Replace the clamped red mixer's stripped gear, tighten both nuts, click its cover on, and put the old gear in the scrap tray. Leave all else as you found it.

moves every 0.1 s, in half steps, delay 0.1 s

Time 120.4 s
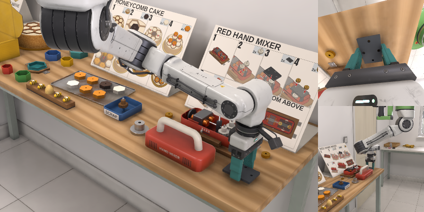C529 R563671490501600500435500424058e488602531

R499400511e499458521
R495414542
R489438574
R488466598
R488488608
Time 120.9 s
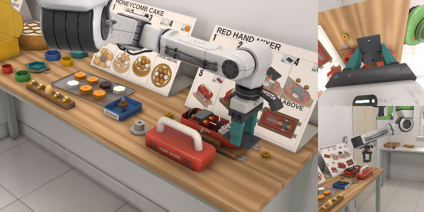C529 R561652504500600500435500424058e482591538

R487498611
R486500607
R488504593
R491512570e483502501
R495516539
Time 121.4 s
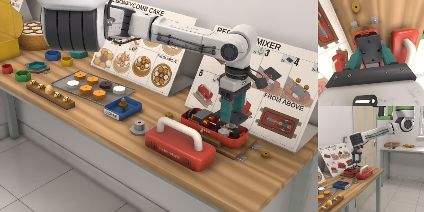C529 R558653529500600500435500424058e473587540

R498516514
hold
hold
hold
hold
R500504497
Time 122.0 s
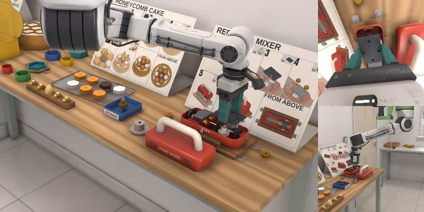C529 R558655531500600500435500424058e473588540

R502510496
R500516497
R499520498
R499524498
R502524499
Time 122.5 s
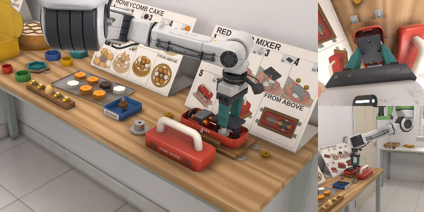C529 R558660530500600500435500424058e473591539

R500514500
hold
hold
R500504500500500500513
hold
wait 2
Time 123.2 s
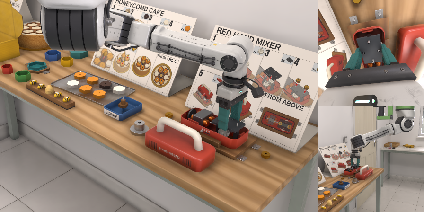C529 R558662530500600500435500424062e473591539

hold
hold
R499492498
R499478498
R489464509500500500468
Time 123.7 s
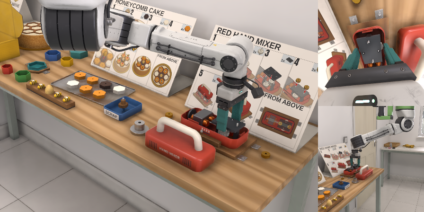C529 R558661530500600500435500424071e473591539

R473452524
R451458541
R433478557
R420496567e422494500
R417500569
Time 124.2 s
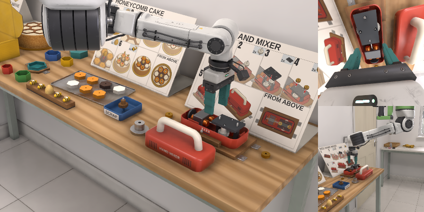C529 R544653542500600500435500424055e459585541

R416502568
R417500569
R419502568
R419504568
R428522558e453506486
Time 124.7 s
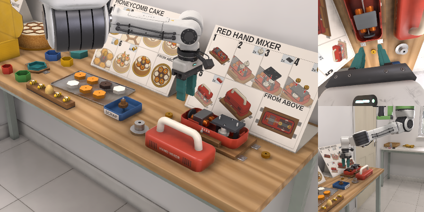C529 R523653561500600500435500424039e440582539

R447548543e473526485
R470564523
R487560510
R498542501
R502520499
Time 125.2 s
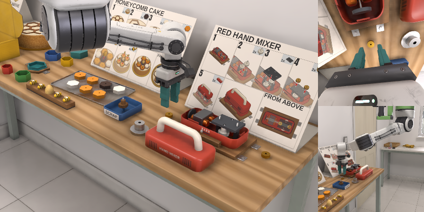C529 R515667567500600500435500424039e437589536

hold
hold
R500498500
hold
hold
R500498500
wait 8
R500520500
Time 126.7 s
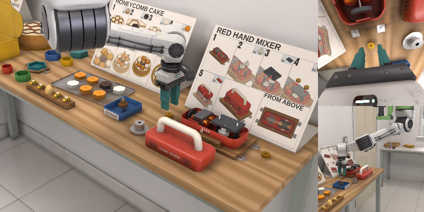C529 R515667567500600500435500424039e437589536

R501540502
R501548502
R498540501
R499524498
R500508500
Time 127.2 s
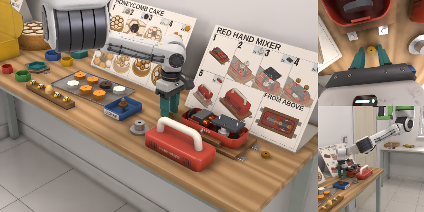C529 R515677567500600500435500424039e439594535

hold
R500498500500500500462
hold
hold
R500500500
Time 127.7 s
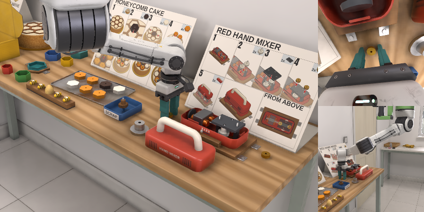C529 R515677567500600500435500424039e439594535

hold
hold
hold
hold
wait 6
R500474500500482500500
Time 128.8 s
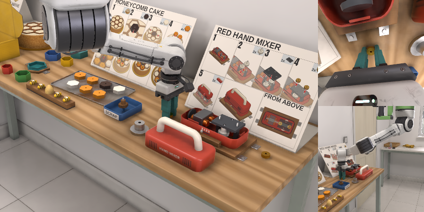C529 R515677567500600500435500424023e439594535

R500442500500460500500
R500414500500442500500e484480502
R504404495500428500500e487482503
R516414485500414500500
R529436475498402501500
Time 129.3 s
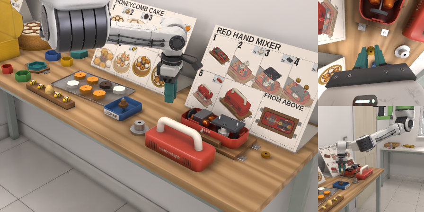C529 R516657566500600501486501401023e436589536

R543462464498396501500
R551482458500394500500
R556494454500394500500e544544494
R556498452500394500500e548548490
R558498450500394500500e553546490
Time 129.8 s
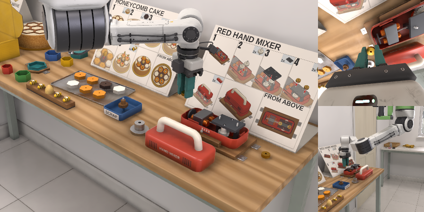C529 R530652555500600500573500432023e446598535

R557498453500394500500e554544488
R557500453500394500500
R556500452500394500500
R556498452500394500500
R554500453500398500500
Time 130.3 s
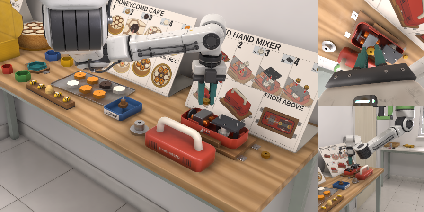C529 R545651542500600500597500522023e461609531

R548506460500414500500e545510493
R535514470500434500500e524482512
R519516485500462500500e510480513
R506514495
R502508499
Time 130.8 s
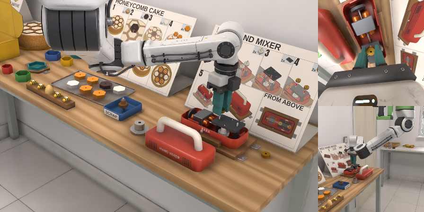C529 R553654536500600500575500566023e468608531

hold
hold
hold
R497504500
R497510500
R499516498
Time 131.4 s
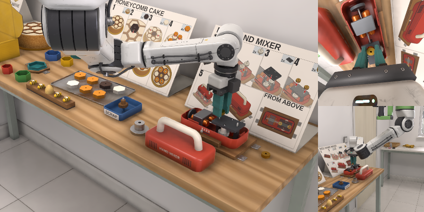C529 R552656536500600500575500566023e467609531

R499518498
R500512500
hold
hold
R499502498500546500500
R499502498500590500500
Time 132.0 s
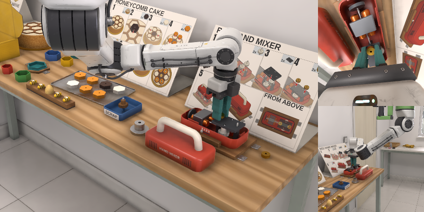C529 R552658536500600500577500563023e467609531

R500502500500610500500
R500502500500612500500
R500502500500612500500
R500502500500612500500
R500502500500612500500
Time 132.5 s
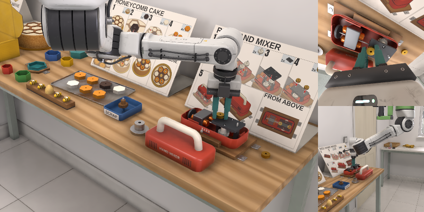C529 R552658536500600500598500480023e466599536

R500502500500612500500
R502502499500612500500e504468512
R502502499500612500500
R502502499500612500500
R502502499500612500500
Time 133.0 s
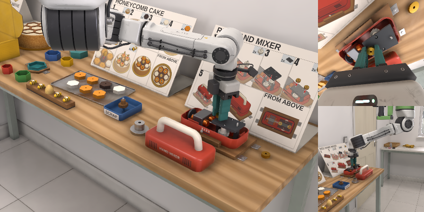C529 R552658536500600500524500403023e467587541

R502502499500612500500
R502502499500610500500
R502502499499610498500
R502502499499612498500e506476505
R500500497500612500500
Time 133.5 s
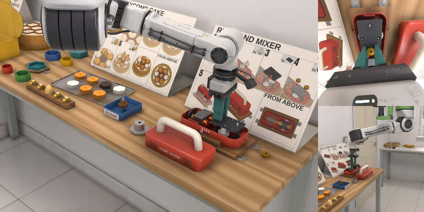C529 R552658536500600500430500429023e469578543

R500500497500612500500
R500500497500612500500
R502500499500610500500
R502500499500610500500e507480502
R502500499500612500500
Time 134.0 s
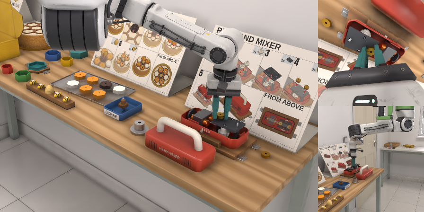C529 R552658536500600500403500522023e471571544

R502500499500612500500
R502500499500610500500
R502500499500610500500
R502500499500604500510
R502500499500566500509
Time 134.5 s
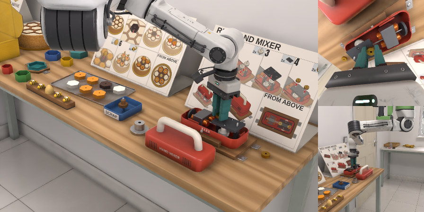C529 R552658536500600500468500595023e474565544

R502500499500526500500
hold
hold
hold
hold
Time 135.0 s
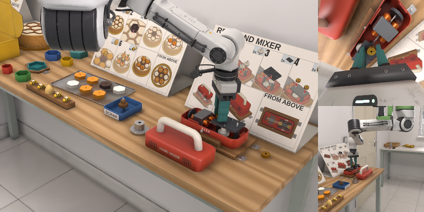C529 R552658536500600500487500599032e475564544

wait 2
R499500498500454500500e490514500
R499500498500408500500
R498500501500390500500
R501498502500390500500
R500500500500390500500e486526498
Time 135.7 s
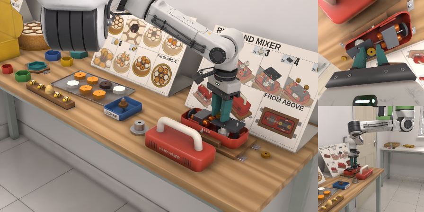C529 R552658536500600500431500573032e472569544

R500500500500390500500
R500500500500388500500
R500500500500388500500
R499500498500390500500
R500498500500390500500e491532495
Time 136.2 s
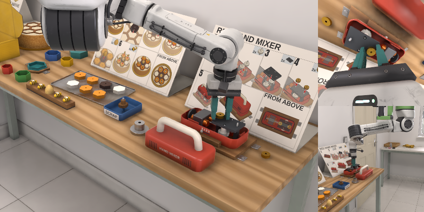C529 R552659536500600500402500480032e470575544

R500500500500390500500
R500500500500388500500
R500500500500388500500
R500498500500390500500
R500498500500390500500
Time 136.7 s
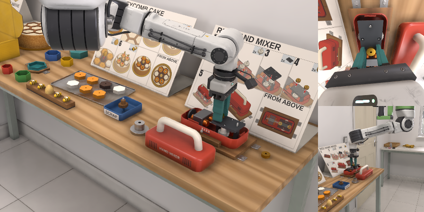C529 R552658536500600500466500406032e468583542

R500500500500390500500e494538489
R499500498500388500500
R500500500500388500500
R500500500500390500500
R500500500500390500500
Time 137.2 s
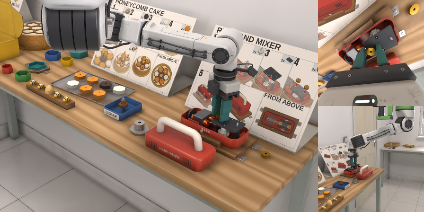C529 R552658536500600500563500422032e466593539

R500500500500390500500
R500500500500390500500e500544480
R500500500500388500500
R499500498500388500500
R500500500498390501500
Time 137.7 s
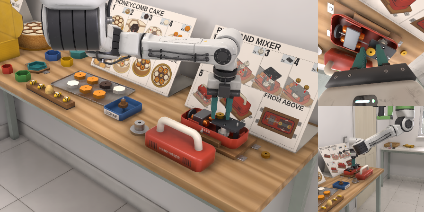C529 R552658536501600500599499513032e466604534

R500500500498398501500
R500500500501434502500
hold
hold
R499498498500500500469
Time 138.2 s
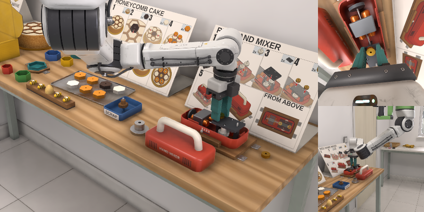C529 R552659536500600500575500566032e467609531

hold
R500500500
hold
hold
hold
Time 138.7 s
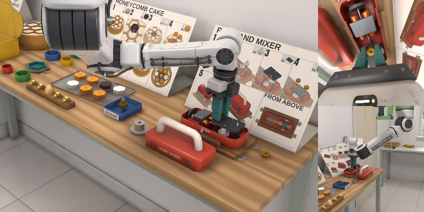C529 R552658536500600500575500567024e467609531

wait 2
R502500499500546500500
R502500499500592500500
R502500499500610500500
R500500500500610500500
R500500500500610500500
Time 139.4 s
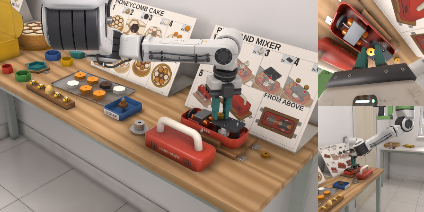C529 R552658536500600500600500500024e466600535

R500500500500612500500e501466517
R502500499500612500500
R502500499500610500500
R500500500500610500500
R500500500500612500500
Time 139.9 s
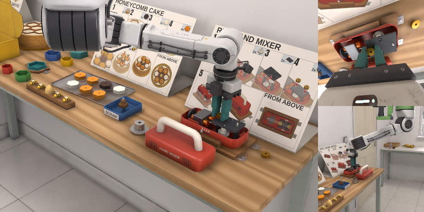C529 R552658536500600500552500415024e467590540

R500500500500612500500
R500500500500610500500
R500500500500610500500
R500500500500610500500e505474506
R500500500500612500500
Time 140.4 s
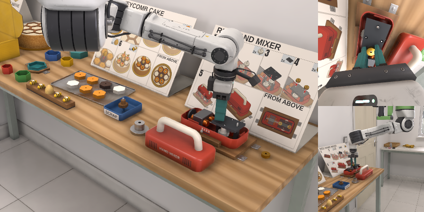C529 R552658536500600500455500411024e469581542

R500500500500612500500
R500500500500610500500
R500500500500610500500
R500500500500612500500
R501500502500612500500
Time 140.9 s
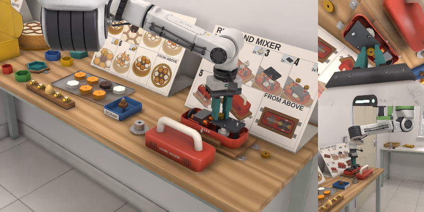C529 R552658536500600500400500493024e471573544

R501500502500610500500e508484501
R501500502500610500500
R501500502500610500500
R501500502500612500500
R503500500500612500500
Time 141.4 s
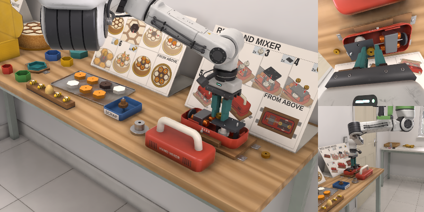C529 R552659536499600500441500581024e473567544

R503500500499604498510
R503500500499566498508
hold
hold
hold
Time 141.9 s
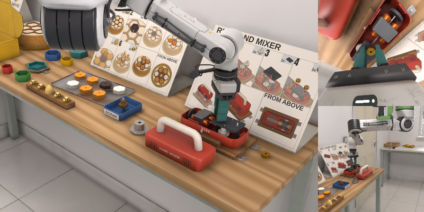C529 R552659536500600500487500599032e474564544

hold
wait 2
R499500498500456500500
R499500498500410500500e487522500
R500500500500390500500
R500500500500390500500
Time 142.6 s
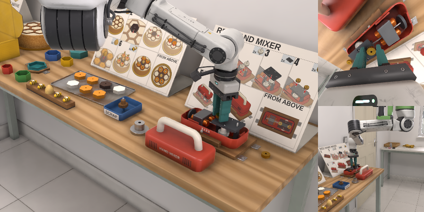C529 R552659536500600500448500585032e473568544

R498498501501390502500
R498498501500388500500
R500500500500388500500
R500500500500390500500e492532496
R500500497500390500500
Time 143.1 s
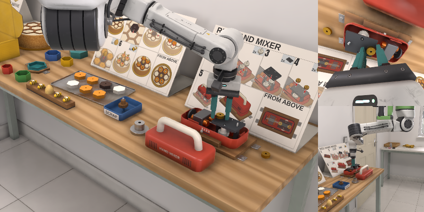C529 R552659536500600500400500500032e471574544

R500500500500388500500
R500500500500388500500
R500500500500390500500
R500500500500390500500
R500498500500390500500e491536492
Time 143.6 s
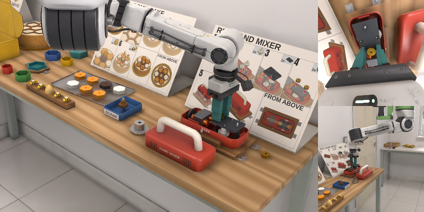C529 R552659536500600500448500415032e469581542

R500498500500390500500
R499500498500388500500
R499500498500388500500
R500500500500390500500
R500500500500390500500
